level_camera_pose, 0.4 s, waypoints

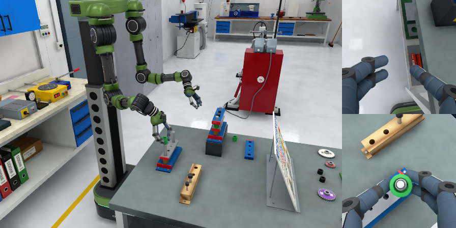R -40 724 1201, 32 84 -44, -79 -2 -62, 20, tips 0 -18 145, 12 18 146, -12 21 147. L 184 770 1738, 50 82 -27, -48 0 -88, 32, tips 0 25 145, 12 -24 147, -12 -23 146. Base. Camera 1760, -1 43 90, 100 1 0
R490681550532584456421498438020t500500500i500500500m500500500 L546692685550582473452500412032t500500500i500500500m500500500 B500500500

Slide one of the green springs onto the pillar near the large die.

R490688550529587459421497438005t500509497i500493498m500490497 L546692685550582473452500412031
